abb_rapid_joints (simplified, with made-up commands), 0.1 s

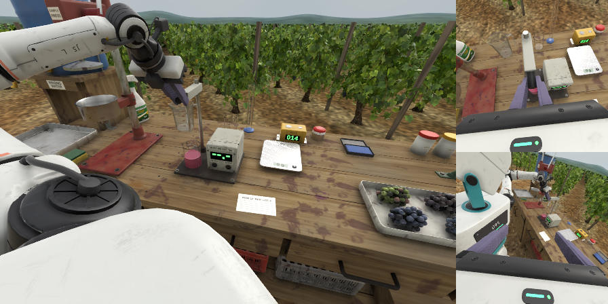R joints 87 41 -32 99 -44 89 -28, 330 -72 473, -22 87 -44, 95 29 9, 128. L joints 64 130 -50 112 -90 69 38, 291 672 296, 46 45 -77, 71 -71 1, 21. Torso joints 360. Camera 115 76 498, 42 72 -55, 86 -51 0
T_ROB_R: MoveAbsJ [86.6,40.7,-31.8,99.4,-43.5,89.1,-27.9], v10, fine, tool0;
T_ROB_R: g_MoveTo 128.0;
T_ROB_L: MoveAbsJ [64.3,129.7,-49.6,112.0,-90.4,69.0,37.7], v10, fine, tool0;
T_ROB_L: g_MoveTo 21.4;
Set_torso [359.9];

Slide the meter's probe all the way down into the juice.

T_ROB_R: MoveAbsJ [86.6,40.6,-31.8,99.3,-43.6,89.1,-27.8], v10, fine, tool0;
T_ROB_L: MoveAbsJ [64.2,129.6,-49.7,111.7,-90.5,68.9,37.5], v20, fine, tool0;
T_ROB_L: g_MoveTo 0.0;
